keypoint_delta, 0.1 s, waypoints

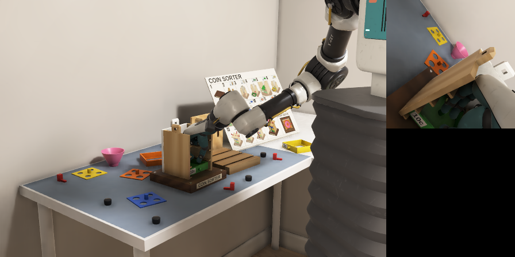R 2 438 1383, -4 97 24, -88 -15 45, 14, tips 14 32 124, 24 61 126, 6 61 126, -10 41 62, -22 39 58. Base. Camera 516, 0 24 97, 100 1 0

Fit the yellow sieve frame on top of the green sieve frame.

R521499483498501500498500500t500500500i500500500m500499500r500500501l500500500 B500500501
